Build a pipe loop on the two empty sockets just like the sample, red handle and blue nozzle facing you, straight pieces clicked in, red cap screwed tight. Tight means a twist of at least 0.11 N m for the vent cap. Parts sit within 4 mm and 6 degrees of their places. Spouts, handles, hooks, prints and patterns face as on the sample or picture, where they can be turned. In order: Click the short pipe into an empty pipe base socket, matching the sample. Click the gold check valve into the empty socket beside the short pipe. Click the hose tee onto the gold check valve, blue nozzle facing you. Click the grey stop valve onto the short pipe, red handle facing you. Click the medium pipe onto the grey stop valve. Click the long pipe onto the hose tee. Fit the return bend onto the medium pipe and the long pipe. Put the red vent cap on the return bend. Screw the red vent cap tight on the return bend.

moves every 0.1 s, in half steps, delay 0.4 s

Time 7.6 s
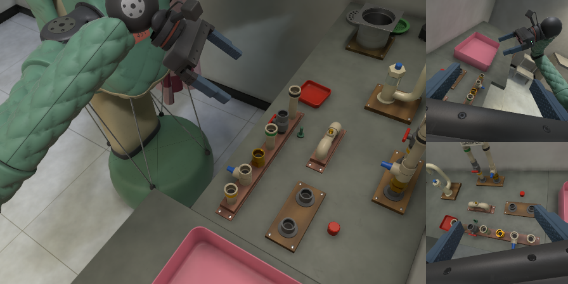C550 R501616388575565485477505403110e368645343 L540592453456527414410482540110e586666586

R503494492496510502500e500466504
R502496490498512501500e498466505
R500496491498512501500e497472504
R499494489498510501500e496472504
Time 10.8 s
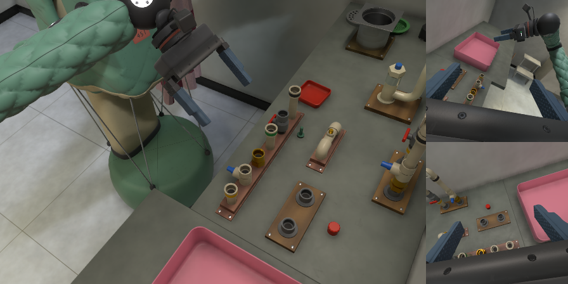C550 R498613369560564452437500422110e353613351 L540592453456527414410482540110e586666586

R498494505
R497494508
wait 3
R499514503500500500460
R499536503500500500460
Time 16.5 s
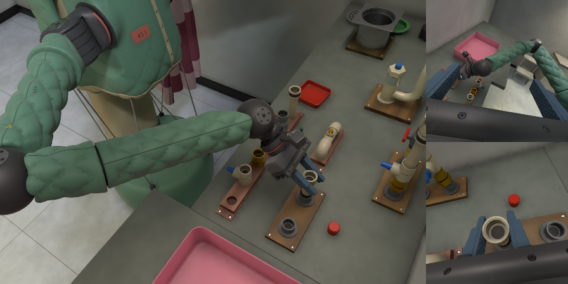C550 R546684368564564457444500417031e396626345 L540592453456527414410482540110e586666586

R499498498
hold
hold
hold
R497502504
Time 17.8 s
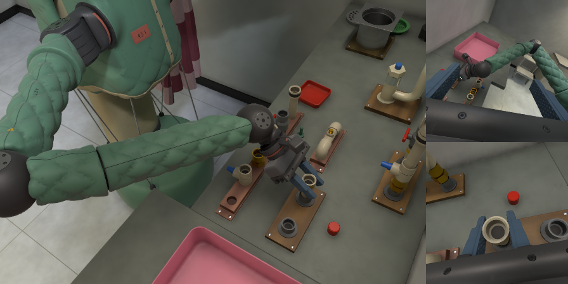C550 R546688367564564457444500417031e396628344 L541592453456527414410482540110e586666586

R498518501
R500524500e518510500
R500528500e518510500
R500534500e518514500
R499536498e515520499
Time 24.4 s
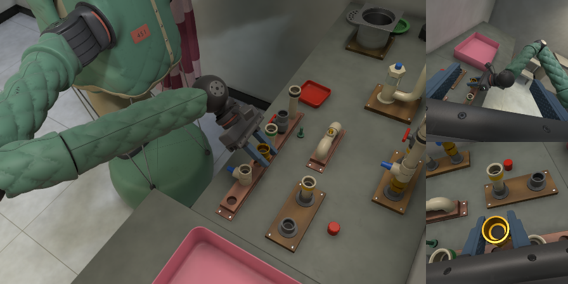C550 R522681385563565457444500417032e382625344 L540592454456527414410482540110e586666586

R528500405e505510497
R526504413e513510498
R517516444e514510497
R506524477
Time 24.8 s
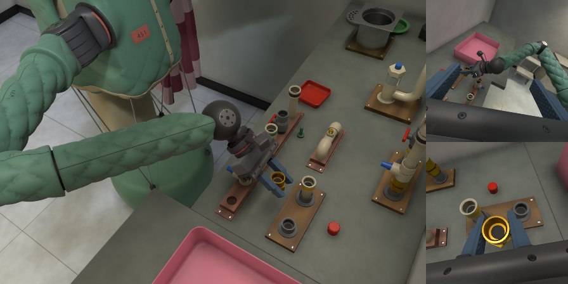C550 R528681363563565458445500417032e376627344 L541592453456527414410482540110e586666586

R501518497
R499504503500500500500
hold
hold
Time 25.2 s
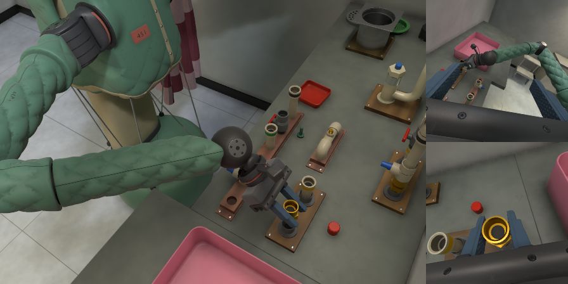C550 R533684348564565458445500417032e376629344 L541592453456527414410482540110e586666586

hold
hold
hold
hold
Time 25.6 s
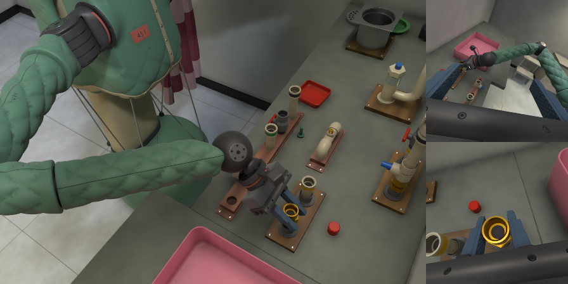C550 R533686348564565458445500417032e376630344 L540592453456527414410482540110e586666586

hold
R500502504
R500510504502500499500
R499518503
R498516501500500500500
R497510504
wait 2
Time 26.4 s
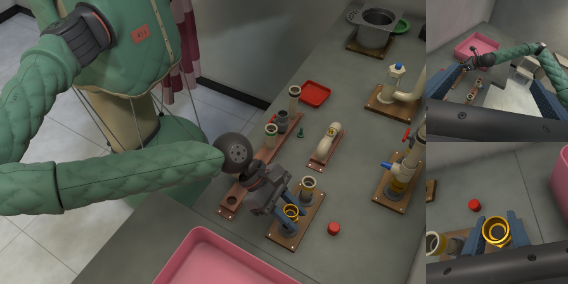C550 R533688348564565458445501417032e376630344 L540592453456527414410482540110e586666586

hold
R499508503
R501518502
R501524502e517506498
R501524502
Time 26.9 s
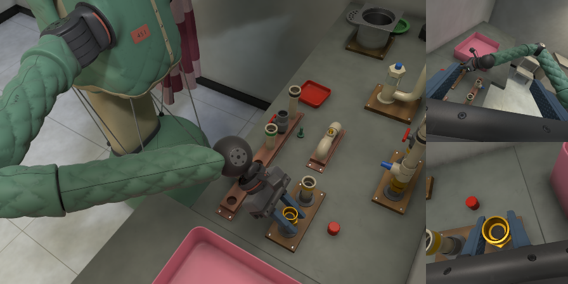C550 R533690348564565458445500417032e376632343 L540592453456527414410482540110e586666586

R501530502
R501534502
R501536502
hold
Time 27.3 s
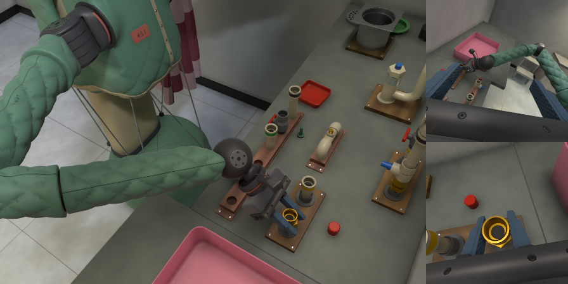C550 R533692348564564458445500417032e377632343 L540592453456527414410482540110e586666586

hold
hold
R501522502
R499508503
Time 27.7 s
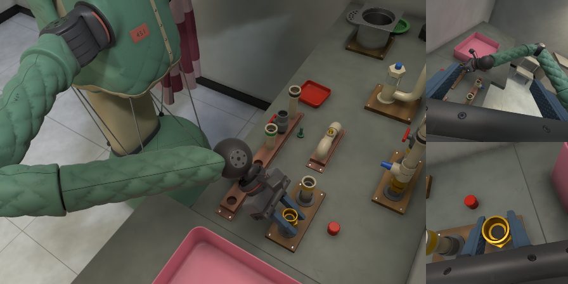C550 R533692348564564458445500417032e377632343 L540592454456527414410482540110e586666586

R499500503
R499494503
R499492503
R500492504501500502520
hold
R500494504
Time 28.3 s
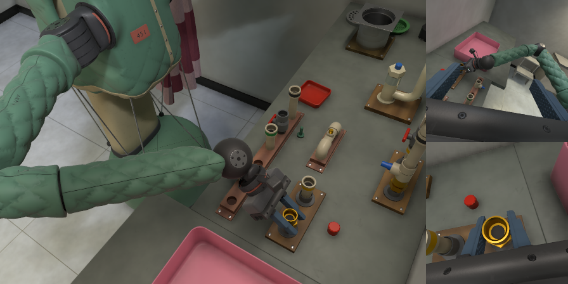C550 R533692348564564458445500417032e377633343 L541592453456527414410481540110e586667586

hold
R498498501500500500500
R498498501
hold
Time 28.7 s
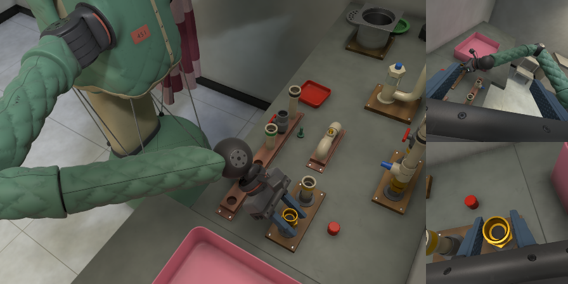C550 R533692348564564458445500417051e377633343 L540592453456527414410482540110e586666586

hold
hold
R489476510e505488502
R478454518e490484503
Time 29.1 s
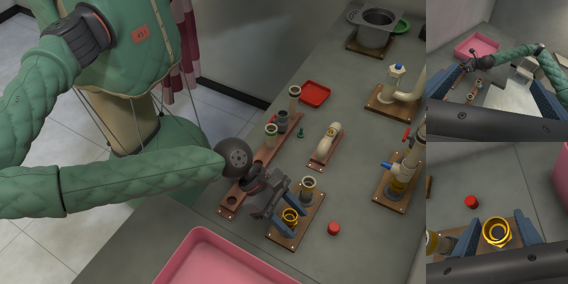C550 R533692348564565458445500417052e376633343 L540592453456527414410482540110e586666586

R456434529e471482505
R435432540500502500500e452488506
R417442549500504500500e439494508
R410468561500504500500e439506508
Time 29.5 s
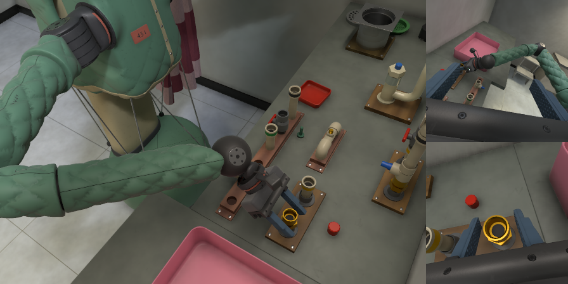C550 R532689349564565458445500417052e376632343 L541592453456527414410481540110e586666586

R423488579500504500500
R441494597500504500500
R464496606499504503500
R481500604499504503500e550482493
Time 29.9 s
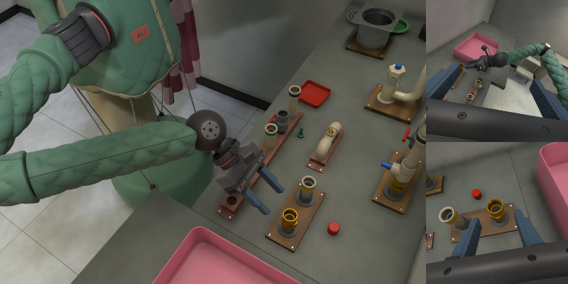C550 R517677357563564457443500418052e364629345 L540592453456527414410482540110e586666586

R495514574e553484494
R504526534e538496495
R504522507
hold
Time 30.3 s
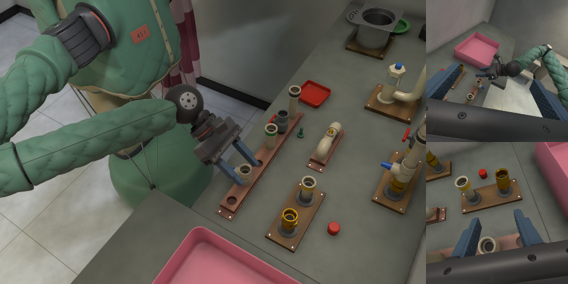C550 R507676376562565455441500419052e359630346 L541592453456527414410482540110e586666586

hold
hold
R506510499
R513526494
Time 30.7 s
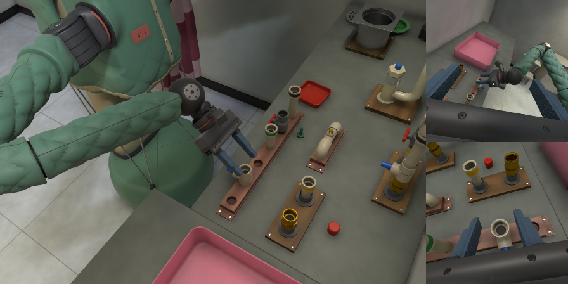C550 R507680383561565454440500420052e365628345 L540592453456527414410482540110e586666586

R513542491
R511544495
R506540499e520516495
R503530501499500498467e516508496
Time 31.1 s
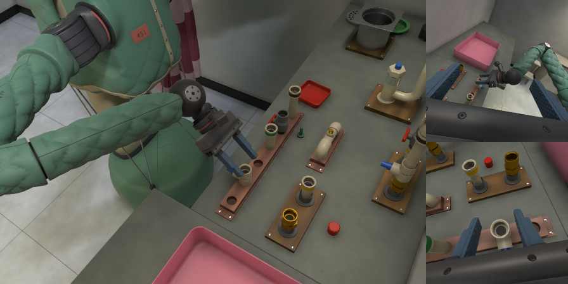C550 R508682382561565454440500420052e366629345 L540592454456527414410482540110e586666586

R501516502
hold
hold
R501500502
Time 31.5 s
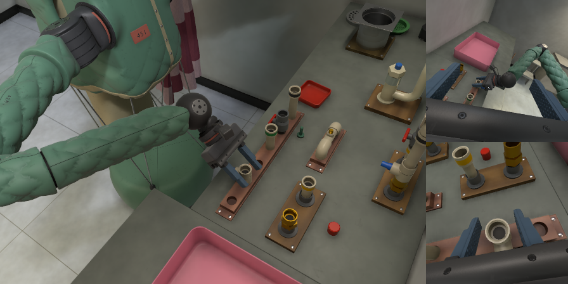C550 R510691381561565454440500420052e369632344 L540592453456527414410482540110e586666586

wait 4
R501478502
R502456499
R515434481
R530426458e506472504
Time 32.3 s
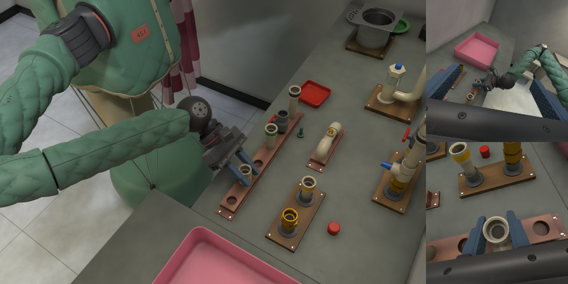C550 R510693381561564454440500420031e369633344 L540592453456527414410482540110e586666586

R546436436500500500500e515470504
R555448423e521478501
R559456417e529488499
R557458418e530490498
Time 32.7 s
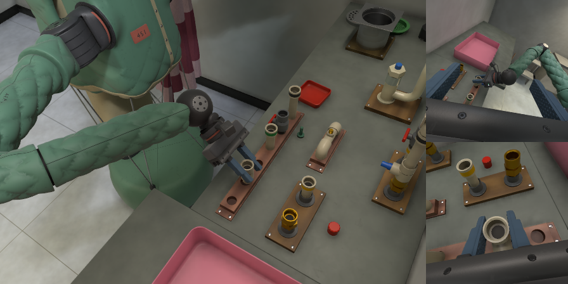C550 R512684378561564454440500420031e368631344 L540592453456527414410482540110e586666586

R557460418499498498500e536488500
R551466427e538488501
R535490453
R516514478
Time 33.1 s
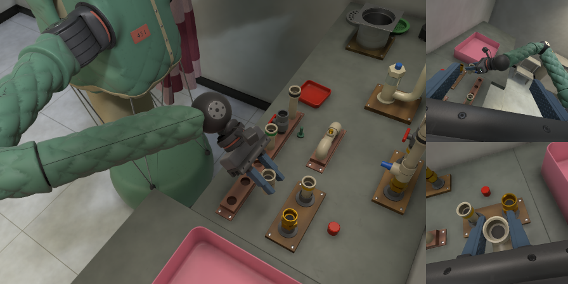C550 R523674362561565455440500420031e370626345 L541592453456527414410482540110e586666586

R504516496
R500504500
hold
hold
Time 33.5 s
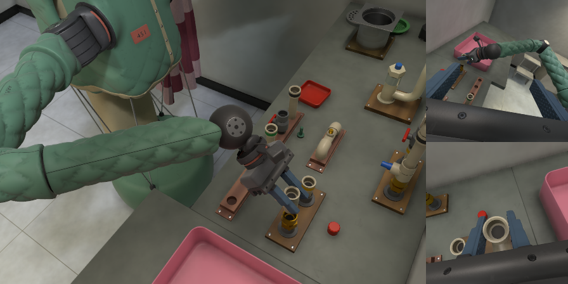C550 R532671348562565455441500419031e375624345 L541592453456527414410482540110e586666586

R499504503
R499512503498500501500
R499516503
R499516503
R497510504
